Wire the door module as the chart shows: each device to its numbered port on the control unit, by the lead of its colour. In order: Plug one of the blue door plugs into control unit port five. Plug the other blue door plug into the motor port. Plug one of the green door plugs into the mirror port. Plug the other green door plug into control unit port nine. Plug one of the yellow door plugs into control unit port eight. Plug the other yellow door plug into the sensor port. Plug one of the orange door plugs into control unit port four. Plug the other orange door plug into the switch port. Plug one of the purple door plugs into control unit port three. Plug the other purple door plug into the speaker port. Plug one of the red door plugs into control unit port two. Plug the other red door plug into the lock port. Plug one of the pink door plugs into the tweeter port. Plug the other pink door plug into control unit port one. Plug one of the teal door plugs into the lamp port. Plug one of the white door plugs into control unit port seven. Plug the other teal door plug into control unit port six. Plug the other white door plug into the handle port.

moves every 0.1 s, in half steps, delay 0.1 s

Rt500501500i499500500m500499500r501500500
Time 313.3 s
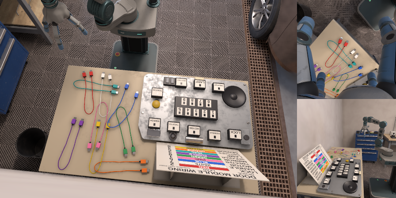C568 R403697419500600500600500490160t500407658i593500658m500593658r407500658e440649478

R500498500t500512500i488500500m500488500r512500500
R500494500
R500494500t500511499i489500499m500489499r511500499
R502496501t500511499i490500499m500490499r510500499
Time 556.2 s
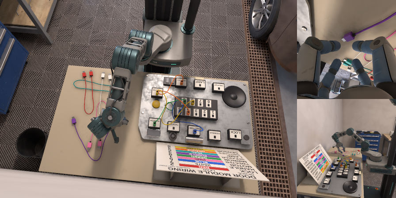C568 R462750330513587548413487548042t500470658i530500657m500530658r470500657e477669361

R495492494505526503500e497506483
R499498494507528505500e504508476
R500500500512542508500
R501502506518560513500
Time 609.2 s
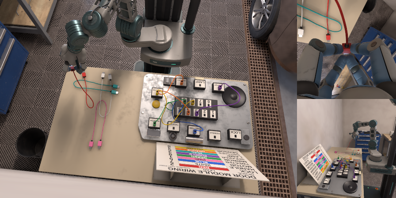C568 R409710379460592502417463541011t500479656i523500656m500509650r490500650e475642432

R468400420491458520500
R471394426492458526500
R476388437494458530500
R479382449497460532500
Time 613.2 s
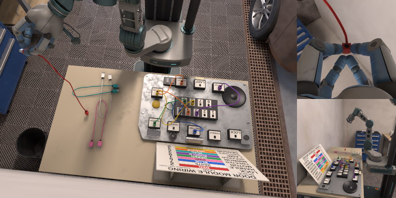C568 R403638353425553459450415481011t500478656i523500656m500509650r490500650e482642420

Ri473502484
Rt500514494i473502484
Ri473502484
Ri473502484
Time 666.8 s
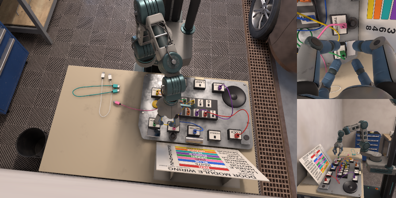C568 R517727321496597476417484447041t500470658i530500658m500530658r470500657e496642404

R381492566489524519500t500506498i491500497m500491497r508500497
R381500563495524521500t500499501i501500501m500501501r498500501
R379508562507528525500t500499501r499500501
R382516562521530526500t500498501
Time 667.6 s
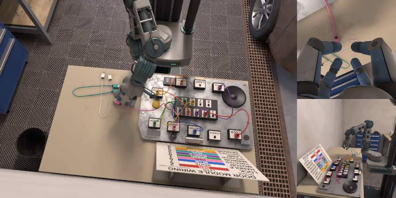C568 R472730345460592493411460476035t500473658i527500658m500527658r473500657e492642412

R459574520539502534500
R471580514540486530500
R485568507531482522500
R495546504521484512500
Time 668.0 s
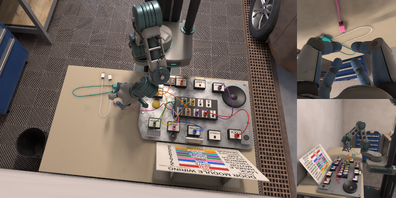C568 R462744351440578518422448467035t500473658i527500658m500527658r473500658e501646386

R501522503511490505500
R501508503
hold
hold
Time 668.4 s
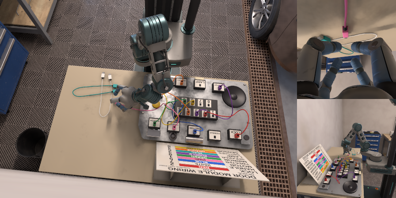C568 R461750352434573521427447456035t500473658i527500658m500527658r473500658e506649378

R494512501499498497500
R489524502502496497500
R488532504503496495500
R492534502503496495500
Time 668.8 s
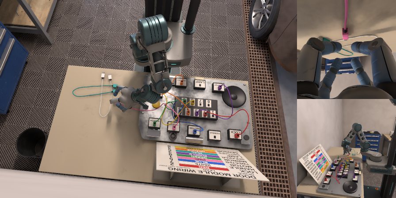C568 R460753352435573520427448455035t500473658i527500658m500527658r473500658e505650377

R496530502
R497524501
R500518500
R500514500t500506500i494500500m500494500r506500500e497506498
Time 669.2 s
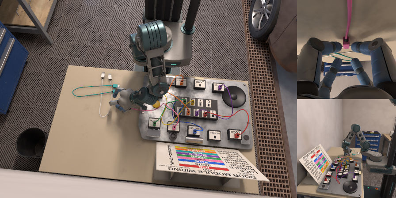C568 R459759352436574520427450453035t500473658i527500658m500527658r473500658e505653373

R503510499t500504499i497500499m500497499r503500499
Rt500508497i487500495m500487495r513500495
R504504498t500505500i495500500m500495500r505500500
Rt500498501i502500501
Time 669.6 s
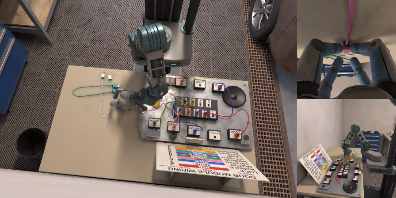C568 R459761352436574520427450453021t500479656i520500656m500519655r481500655e504654372

R501502498m500500502r500500502
Rt500501500i499500500
Rt500510496i486500494m500489494r511500494
Rt500517492i475500487m500479488r521500488
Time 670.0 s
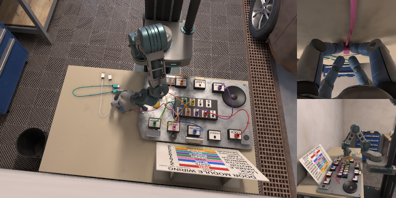C568 R460762352436574520427450453021t500478657i522500657m500518657r482500657e505654372

Rt500519490i471500483m500475484r525500484
Rm500482488r518500488
hold
R501490503497500498500
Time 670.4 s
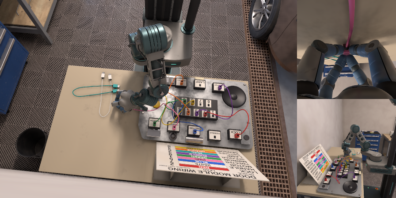C568 R460762352436574520427451453009t500482656i519500656m500509652r491500652e505654372

R501474503492500497500
R501444503483500493500
R503410502476500486500
R511386502476492479500
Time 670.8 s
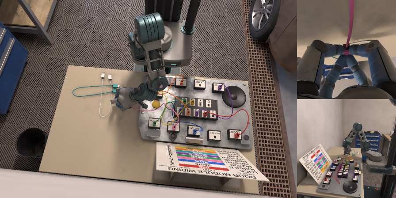C568 R460753352439578513425449457008t500482656i519500656m500509652r491500652e502649380

R518376503478476475500
R526382501484456477500
R531400504489438485500
R537418503491428492500e424520620
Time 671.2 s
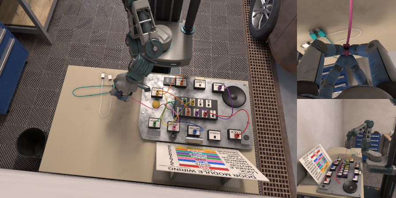C568 R465729352453588489428455447008t500482656i519500656m500509652r491500652e489642415

R542430502491426499500e419524592
R548440501492426504500e422524567
R554448499494424508500e429520543
R560456498496424512500e438516523
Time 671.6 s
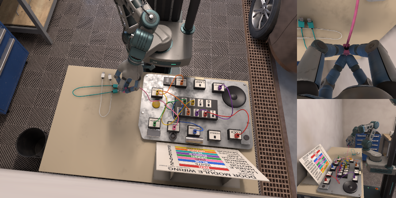C568 R476713351469586458471450418008t500482656i519500656m500509652r491500652e470648439

R563462500496426517500e442512506
R566470499498428520500e451512490
R569476499500428524500
R570482497502428526500
